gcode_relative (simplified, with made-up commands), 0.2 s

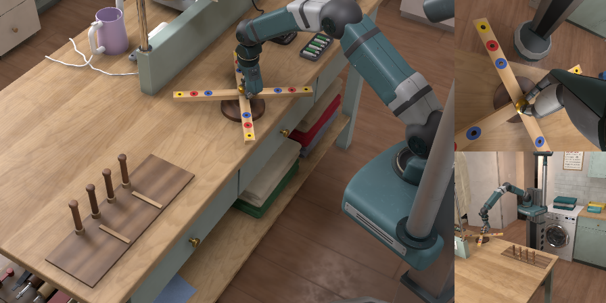R 686 3 94, 59 -15 -79, -77 20 -61, 5, tips 14 32 125, 15 60 126, 7 43 74. Camera -441 1053 1358, 53 -46 -71, -65 -76 1

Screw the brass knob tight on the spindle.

G91 G1 X2.3 Y3.7 Z-0.5 A0.3 B0.3 C-20.9 S0.4
M100 (thumb) 0.6 8.9 -1.7
M100 (index) 0.2 -2.0 -2.6
M100 (middle) 0.0 0.0 -2.1
